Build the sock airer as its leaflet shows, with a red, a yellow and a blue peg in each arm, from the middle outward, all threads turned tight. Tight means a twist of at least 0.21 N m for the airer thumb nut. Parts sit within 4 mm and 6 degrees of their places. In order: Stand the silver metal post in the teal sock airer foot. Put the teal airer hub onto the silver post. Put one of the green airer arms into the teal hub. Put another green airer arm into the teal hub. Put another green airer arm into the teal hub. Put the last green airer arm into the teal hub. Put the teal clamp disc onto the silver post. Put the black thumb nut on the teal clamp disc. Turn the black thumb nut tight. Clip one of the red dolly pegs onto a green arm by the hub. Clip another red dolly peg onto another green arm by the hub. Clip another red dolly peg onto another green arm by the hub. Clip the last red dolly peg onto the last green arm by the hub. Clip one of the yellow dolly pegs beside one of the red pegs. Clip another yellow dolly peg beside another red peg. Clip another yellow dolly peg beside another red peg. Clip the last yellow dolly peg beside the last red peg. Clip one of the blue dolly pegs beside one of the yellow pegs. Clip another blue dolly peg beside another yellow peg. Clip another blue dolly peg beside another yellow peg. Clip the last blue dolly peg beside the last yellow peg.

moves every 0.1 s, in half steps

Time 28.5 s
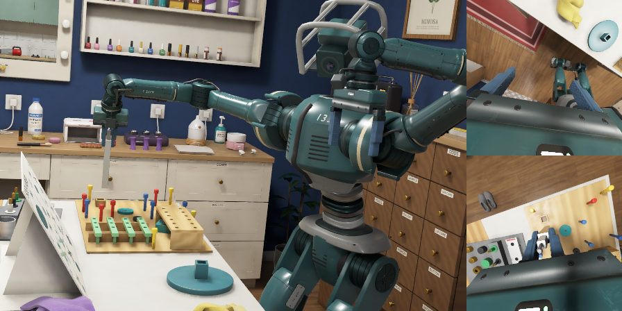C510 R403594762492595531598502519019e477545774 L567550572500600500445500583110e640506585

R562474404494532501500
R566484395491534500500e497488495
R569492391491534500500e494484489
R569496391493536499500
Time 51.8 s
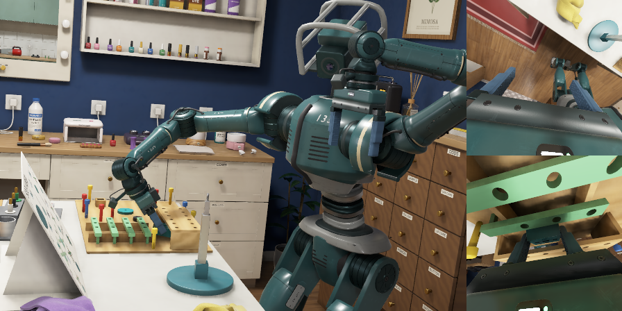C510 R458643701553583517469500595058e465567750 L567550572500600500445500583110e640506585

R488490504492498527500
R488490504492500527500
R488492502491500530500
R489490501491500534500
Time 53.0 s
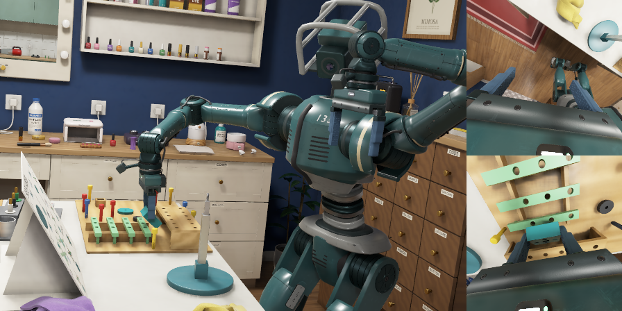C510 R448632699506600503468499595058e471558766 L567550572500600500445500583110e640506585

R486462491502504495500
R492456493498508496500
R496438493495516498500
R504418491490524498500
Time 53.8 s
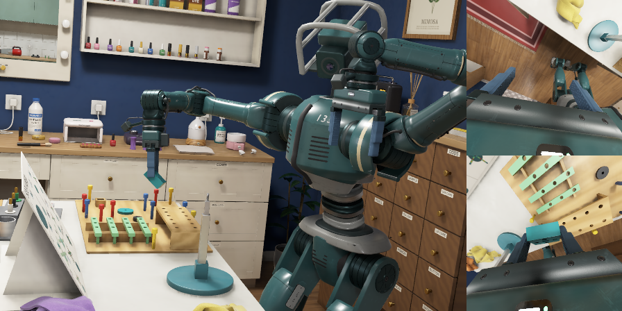C510 R451599689509598485509515599058e472551768 L567550572500600500445500583110e640506585

R539422429480550488500e494476489
R546434419478552484500e491480482
R551446412479554482500e487486475
R555454407480552479500e484484465
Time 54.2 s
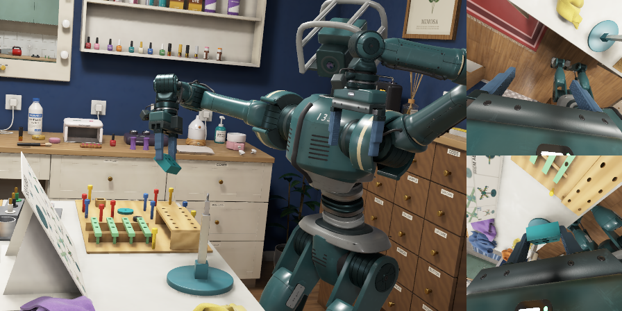C510 R461585671510593466548525584058e470547763 L567551572500600500445500583110e640506585

R558464404479550477500e483486459
R558468399478550475500e482488457
R556476400479548473500e482488453
R557482402481544472500
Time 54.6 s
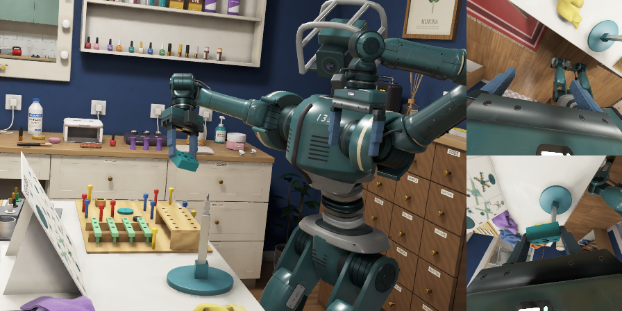C510 R473579652511586450577524559058e466543753 L567550572500600500445500583110e640506585

R556492405481540474500
R554502406482538471500
R552516409483534473500
R550526415484530474500
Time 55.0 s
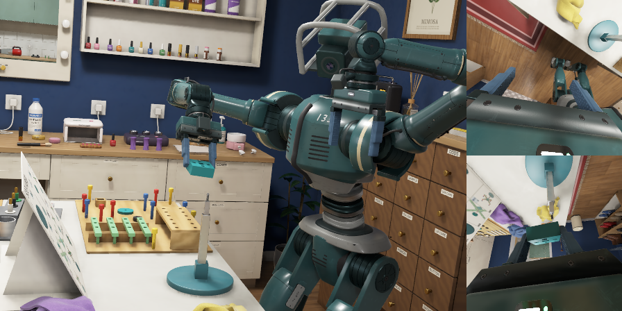C510 R486580629512576436595510529058e463543739 L567551572500600500445500583110e640506585

R541530428487522480500e492506443
R534534444492518484500
R522526461494512489500
R513518477496506493500
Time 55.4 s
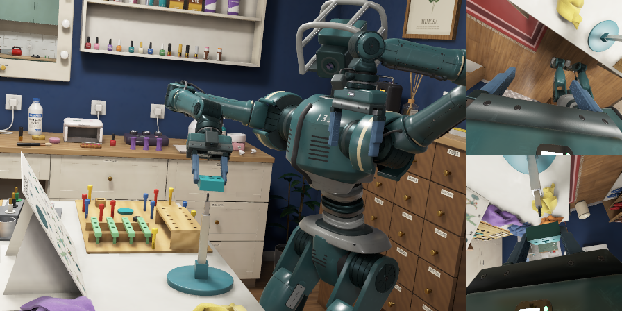C510 R493586618512570430598501518058e461545728 L567551572500600500445500583110e640506585

R506512490
R501504497
hold
hold
R495502512
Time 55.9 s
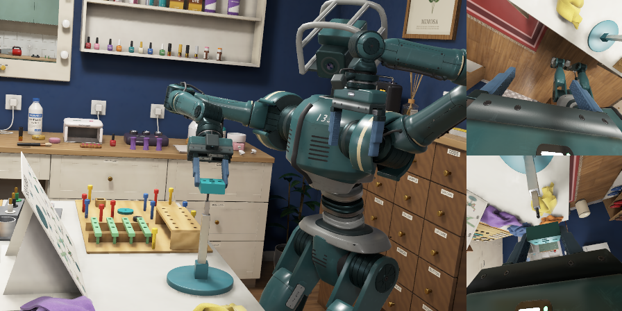C510 R494587617512570430599500517058e461546726 L567550572500600500445500583110e640506585

R493504524498502501500
R492506532
R492508532
R495516521
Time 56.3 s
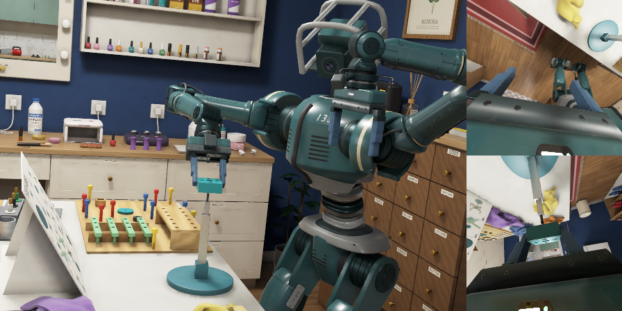C510 R492588623511569429599501516058e461547733 L567550572500600500445500583110e640506585

R498524510
R499526503
R498520501
R500510500
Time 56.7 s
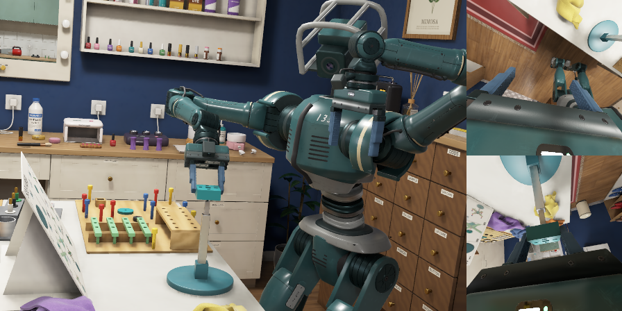C510 R492593624512570429599500516058e461550734 L567550572500600500445500583110e640506585

hold
hold
R500502500
R501506502
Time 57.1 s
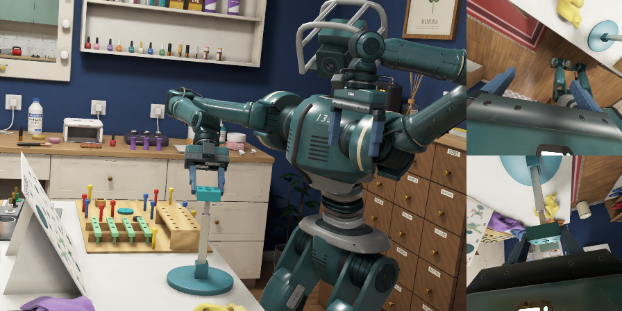C510 R492594624511570429599500516058e461550734 L567550572500600500445500583110e640506585

R501508502
R500510500
R500512500
R500510500
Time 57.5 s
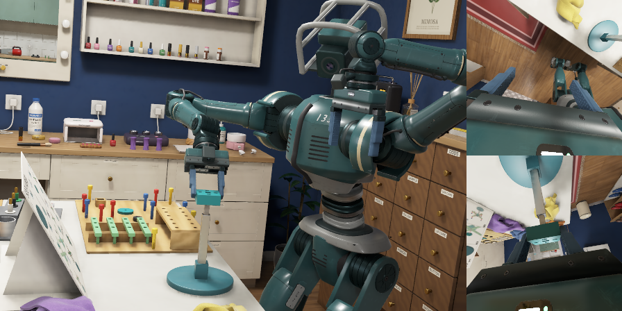C510 R492596624512570429599500516058e461552734 L567550572500600500445500583110e640506585

R500510500
R500510500
R500510500
R500510500
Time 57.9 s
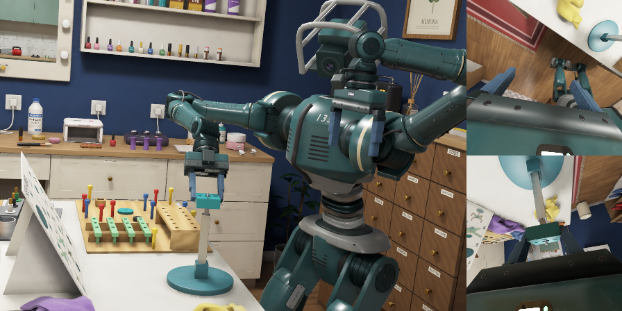C510 R492599624511570429599500516058e461553734 L567550572500600500445500583110e640506585

R500510500
R500510500e500500500
R500508500e500496500
R500508500
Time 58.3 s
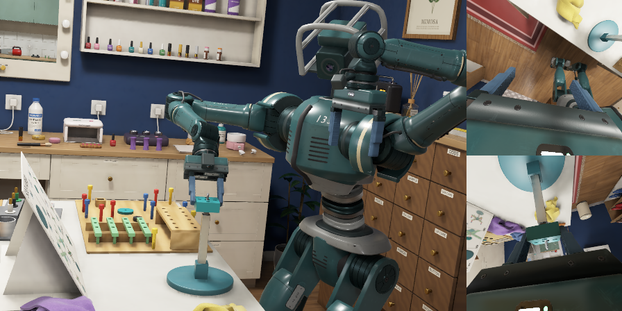C510 R492601624511570429599500516058e461553734 L567551572500600500444500583110e640507585

R500510500
R500510500
R500510500
R500510500
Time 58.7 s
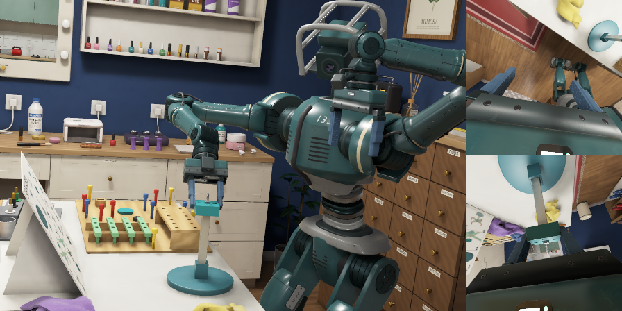C510 R492603624511570429599500516058e461555734 L567550572500600500445500583110e640507585

R500506500
R500502500
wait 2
R500500500500500500515
hold
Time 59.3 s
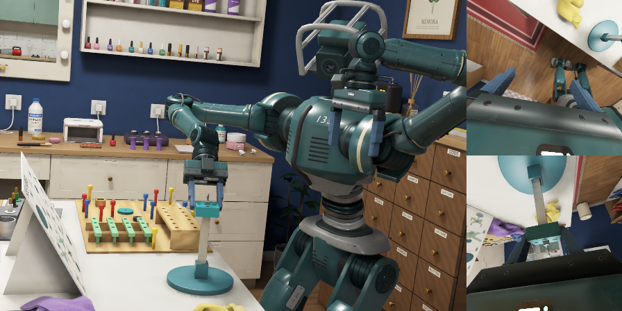C510 R492604624511570429599500516059e461555734 L567550572500600500445500583110e640507585

hold
hold
hold
hold
R500488500
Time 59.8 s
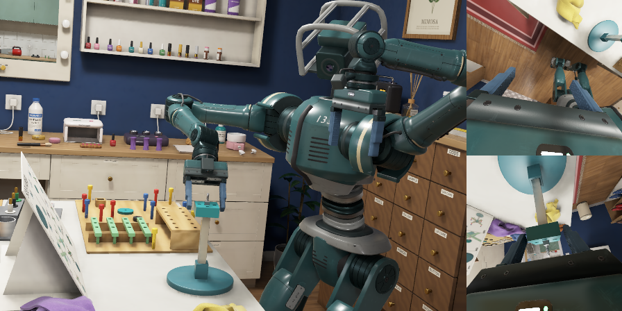C510 R492604624511570429599500516073e461555734 L567550572500600500445500583110e640507585

R500474500
R500460500
R501450502
R500446500
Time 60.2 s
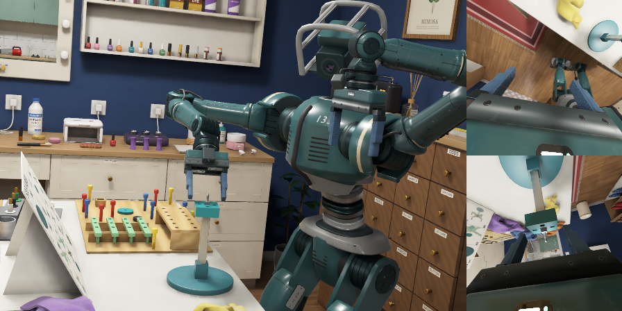C510 R492597624511570429599500516073e461551735 L567550572500600500445500583110e640507585

R500450500
R500462500
R500474500
hold
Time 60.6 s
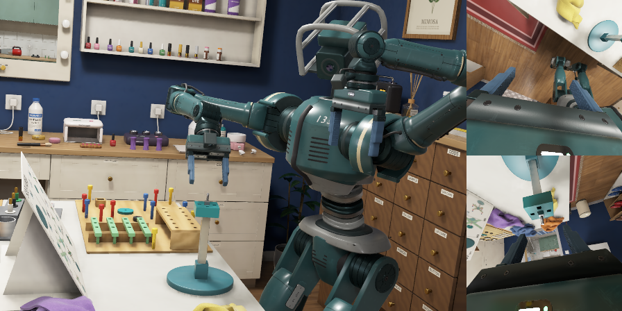C510 R492587624511570429599500516073e462547735 L567550572500600500445500583110e640507585

hold
R500500500
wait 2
B502505506
B504513516
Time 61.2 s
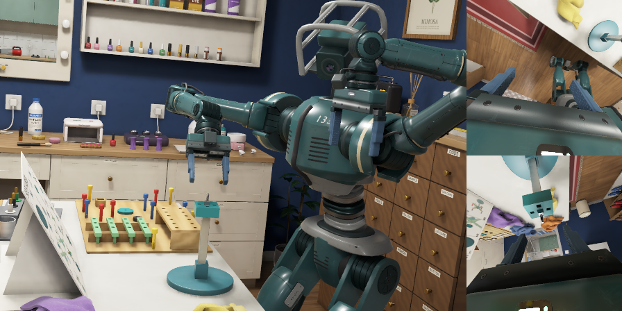C510 R492586624512569429599500517073e461547733 L567550572500600500444500583110e641507585

B507521525
B508526529
B508525528
B506520524
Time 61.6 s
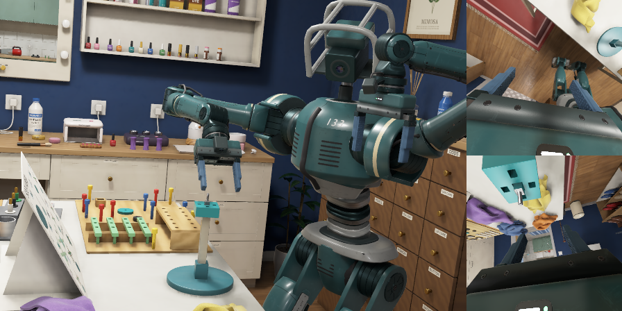C510 R501587606518570430597500525073e461547713 L580551560500600500437500578110e652507580

B503511514
hold
hold
hold
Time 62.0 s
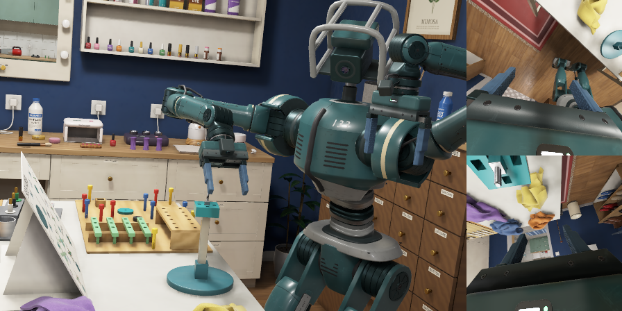C510 R504586601519570431596500527073e461547707 L584550558500600500435500576110e656507579

hold
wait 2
R500500500
hold
hold
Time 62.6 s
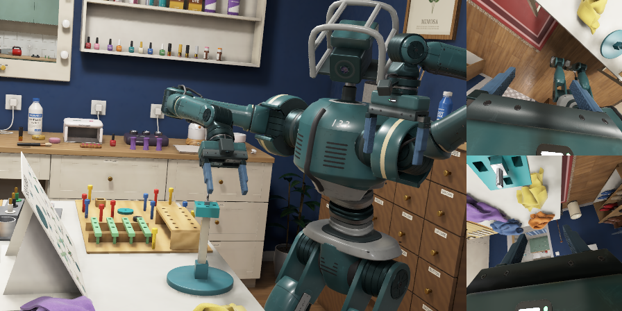C510 R504586601519570431596500527073e461547707 L584550558500600500435500576110e655507579

hold
R497486504500500500460
R490472512503500501460
R474474527508500502464
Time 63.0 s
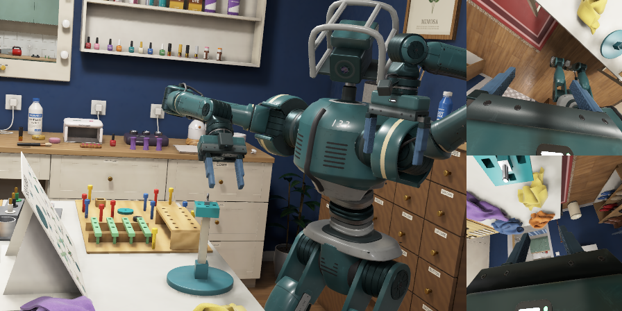C510 R502583603519571432596500527055e462546709 L584551558500600500435500576110e655507579

R456484546514500504500
R437500565516500505500
R423518581522500507500
R418530589524498507500
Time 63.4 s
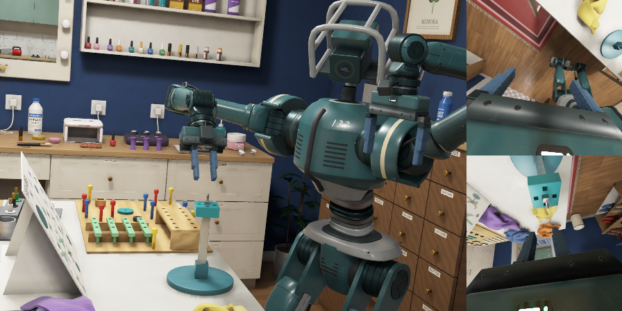C510 R487584618516580442596501527032e463546721 L584550558500600500435500576110e655507579

R416538590524498507500e514508565
R414542591526500507500e516506560
R415542588526500507500e515510549
R414542591524500507500e516512548
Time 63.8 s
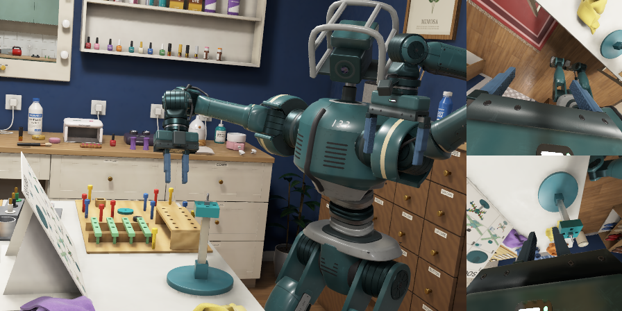C510 R469593638512590458596501528032e466548735 L584550558500600500435500576110e655507579

R416540590524500507500e515510542
R414540591526500507500e513510534
R414540591526500507500e511508526
R414540591524500507500e510504519
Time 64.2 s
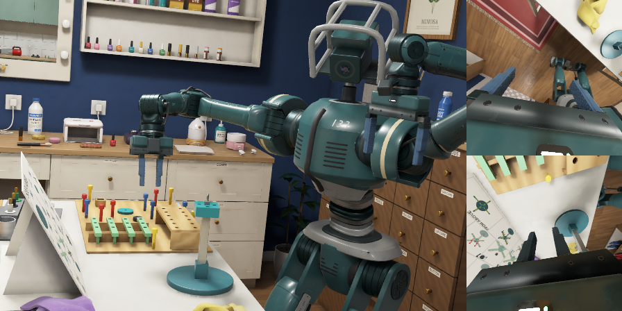C510 R450601658508597476596500529032e469550743 L584551558500600500435500576110e655507579

R415540588524500507500
R415544588525500509500
R421554585524500507500
R430568573519500506500
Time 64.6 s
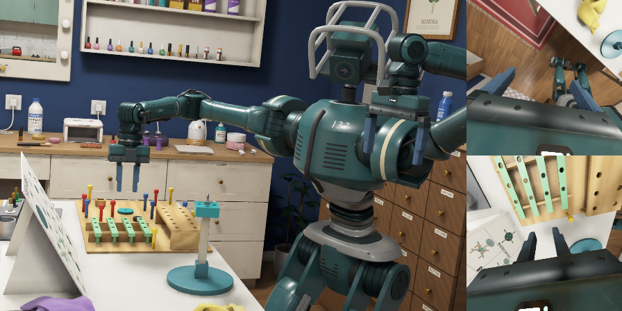C510 R432612677503600493596499529032e470552745 L584550558500600500435500576110e655507579

R444578557516500505500
R463578538512500505500
R481570519506500503500
R492552506
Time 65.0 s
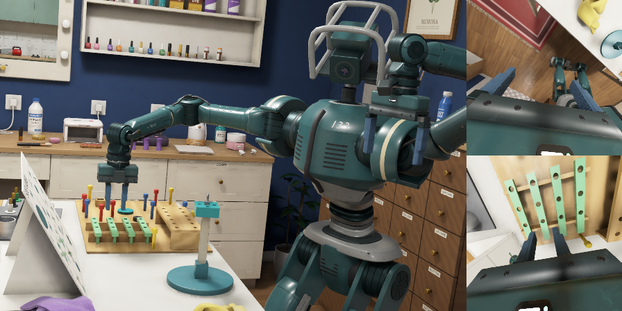C510 R425628685501600500596499529032e469556743 L584550558500600500435500576110e655507579

R498532501
R500516500
hold
hold
hold
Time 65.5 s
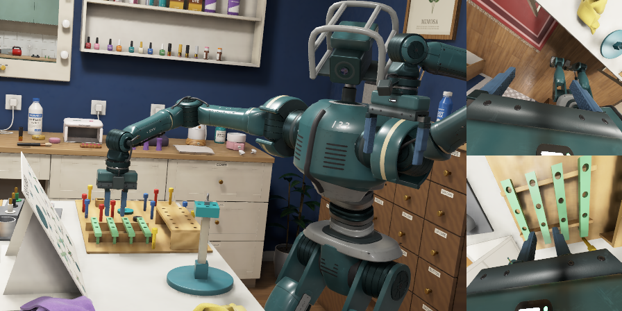C510 R425631685500600500596500529032e469557743 L584550558500600500435500576110e655507579

R499514498e496492493 Le503490496
R499530498500498500500
R501540497
R501542497
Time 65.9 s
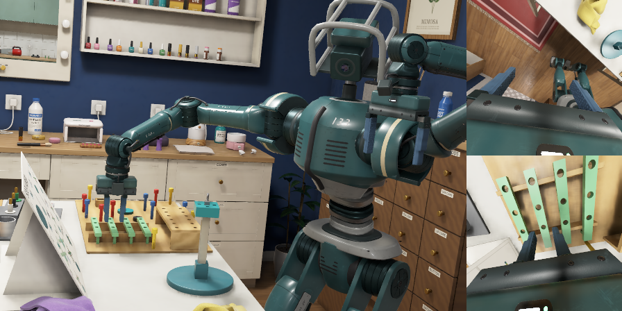C510 R425637684501600500595499530032e468557741 L584551558500600500436500576110e656506579

R499536498
R500526500
R500512500
R500504500
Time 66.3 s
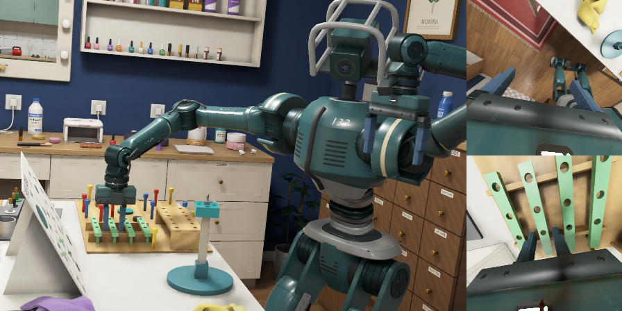C510 R425643684500600500595500530032e467559739 L584550558500600500435500576110e656506579

hold
R500500500500500500468
hold
hold
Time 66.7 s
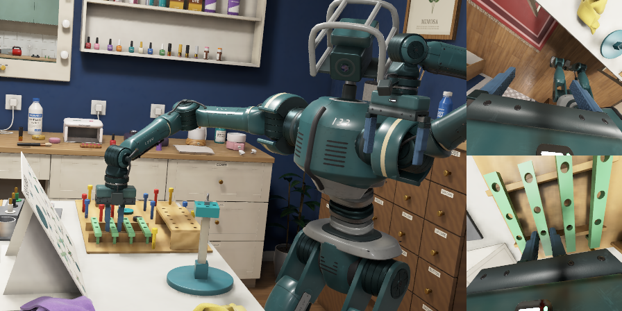C510 R425643684500600500595500530018e467559739 L584550558500600500435500576110e656506579

hold
hold
hold
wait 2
R500484500
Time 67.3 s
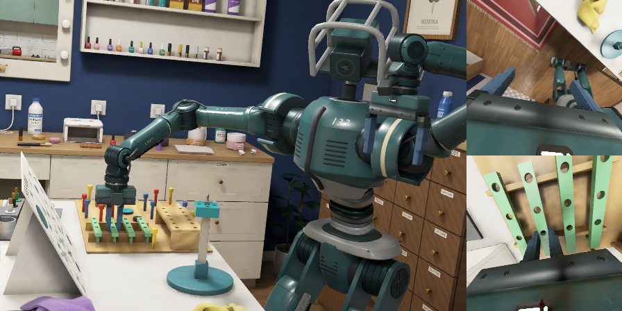C510 R425643684500600500595500530017e467559739 L584550558500600500435500576110e656506579

R500466500
R502444499
R505428497
R518414486
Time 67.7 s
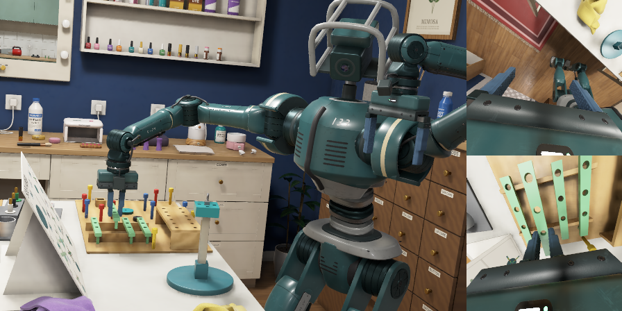C510 R426629683500600500595500530017e469556742 L584550558500600500435500576110e656506579

R534406475500502500500
R553412463500504500500
R570426452502506499500e499474494
R580440442502506499500
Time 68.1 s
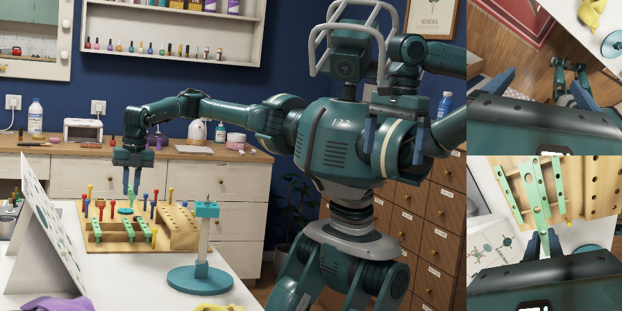C510 R439611674499600500596501527017e469551744 L584551558500600500435500576110e655506579

R584450437499506498500
R590454434499506498500
R592456435500506500500
R589458437502506499500
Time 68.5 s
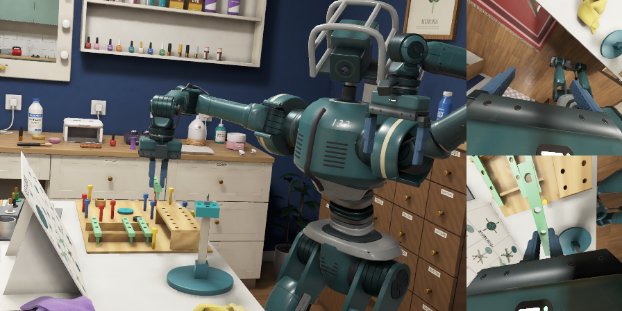C510 R458601660499600500597501522017e467547737 L584550558500600500435500576110e655506579

R588456435501506497500
R590456434499508498500
R589458437e489462431
R580464442499506498500
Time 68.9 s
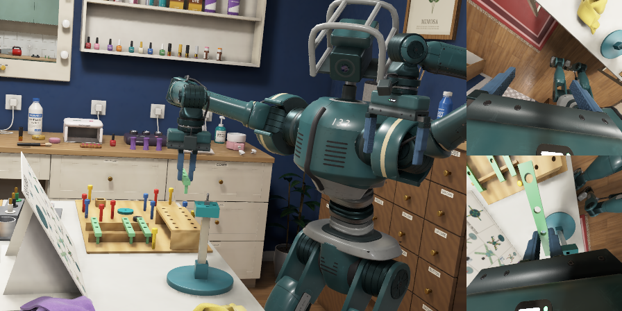C510 R478591647499600500598501518017e463541722 L584550558500600500436500576110e655506579

R572474448499506498500
R557486458500504500500
R542498469500504500500
R525512482
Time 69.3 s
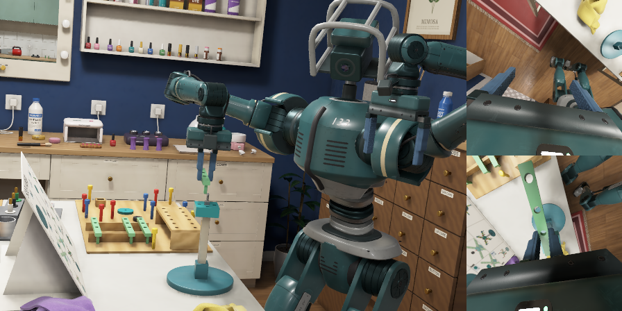C510 R489589638499600500599501514017e463536709 L584551558500600500435500576110e656506579

R511518492
R504512498
hold
hold
hold
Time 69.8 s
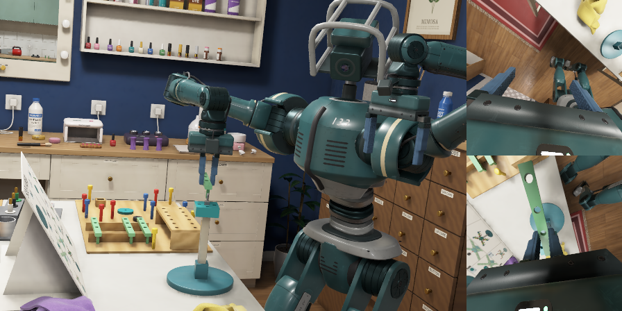C510 R490591638500600500599500514017e463537708 L584550558500600500435500576110e656506579

R497504499
R497508499
R497510499500498500500
R497510499
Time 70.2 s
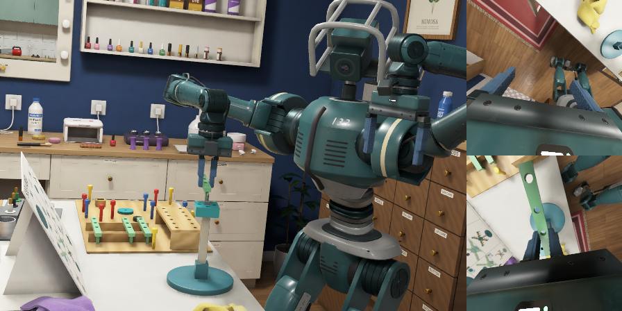C510 R490593638500600500599500515017e463538708 L584550558500600500435500576110e656506579

R500510500
R500510500
R500510500
R500510500
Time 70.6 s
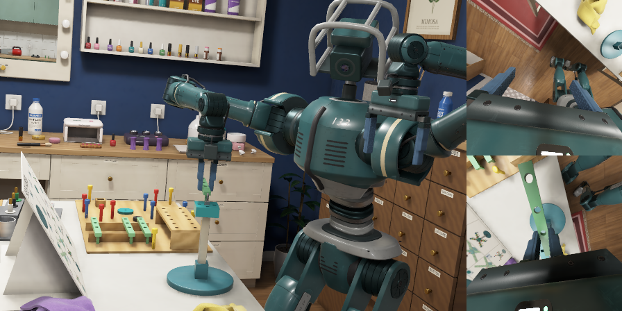C510 R490595638500600500599500515017e463539708 L584550558500600500435500576110e656506579

R500510500
R500510500
R500510500
R500510500
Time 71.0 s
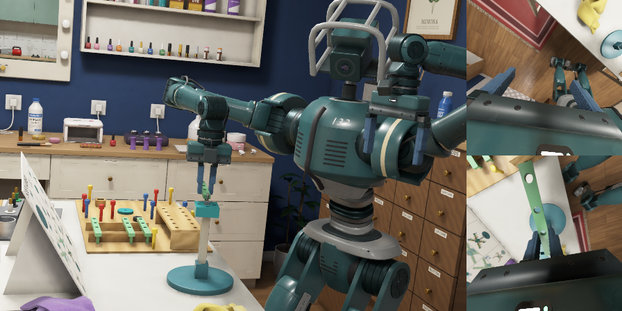C510 R490597638500600500599500515017e462540708 L584550558500600500435500576110e656506579

R500510500
R500510500
R500510500
R500508500
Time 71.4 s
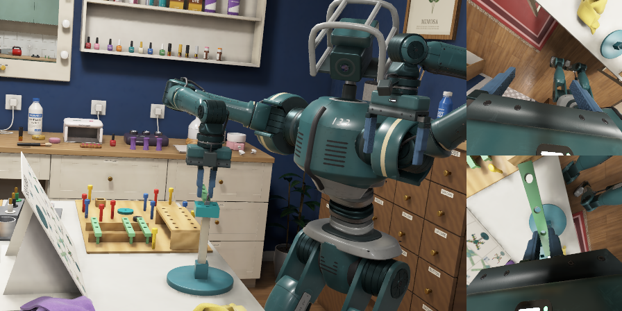C510 R490600638500600500599500515017e462541707 L584550558500600500435500576110e656506579

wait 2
R500500500
hold
R500500500500500500515
hold
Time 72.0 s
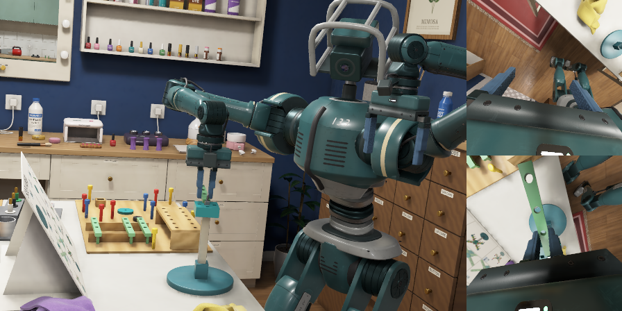C510 R490600638500600500599500515021e462542707 L584550558500600500435500576110e656506579

hold
hold
hold
hold
R500484500
